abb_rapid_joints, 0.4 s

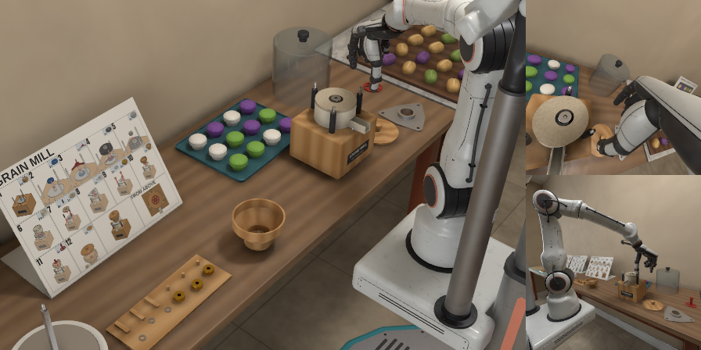R joints 38 -8 120 2 37 -27, 493 -279 223, 0 1 -100, 88 -48 0, 66, tips 21 8 177, 21 128 178, 9 62 106, -14 57 94, -30 55 84. Torso joints 456. Base. Camera -419 1211 1275, 50 -59 -63, -76 -65 1
MoveAbsJ [38.0,-7.8,119.8,2.2,37.2,-26.6], vmax, fine, tool0;
g_MoveTo 65.6;
Set_thumb [21.5,8.0,176.9];
Set_index [21.4,128.1,178.3];
Set_middle [8.7,61.7,106.0];
Set_ring [-14.0,57.4,94.0];
Set_little [-30.0,55.4,84.4];
Set_torso [455.8];
Set_base [0.0,0.0,0.0];

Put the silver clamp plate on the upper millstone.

MoveAbsJ [49.0,3.9,110.5,14.5,41.1,-52.0], vmax, fine, tool0;
g_MoveTo 41.2;
Set_thumb [21.5,24.1,168.8];
Set_index [21.5,107.9,169.1];
Set_middle [8.5,61.5,106.0];
Set_ring [-14.0,57.5,94.0];
Set_little [-30.4,55.4,84.7];
Set_base [0.1,0.0,0.0];
